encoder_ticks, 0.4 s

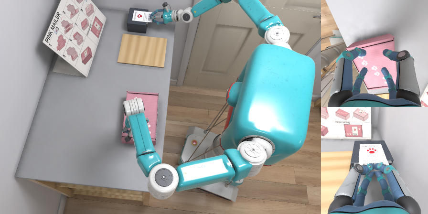R joints 74 65 -112 78 -39 -26 -75, 667 -436 931, 93 9 -37, -17 -77 -62, 4, tips 0 -9 124, 8 0 124, 0 8 124, -8 0 124. L joints 83 58 -78 96 -85 84 103, 486 245 995, 0 1 -100, 67 75 0, 55, tips 0 34 123, 33 0 123, 0 -34 123, -33 0 123. Torso joints 481. Base. Camera 296 606 2115, 10 -40 -91, -94 -35 5
2894,2792,772,2937,1599,1755,1189,4,0,-9,124,8,0,124,0,8,124,-8,0,124,2990,2710,1160,3143,1076,2999,3218,55,0,34,123,33,0,123,0,-34,123,-33,0,123,481,0,0,2048

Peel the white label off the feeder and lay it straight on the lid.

2894,2791,773,2934,1598,1757,1191,0,0,20,98,-33,0,81,0,-30,82,33,0,81,2990,2710,1160,3142,1076,2999,3217,55,0,34,123,34,0,123,0,-34,123,-34,0,123,481,0,0,2048
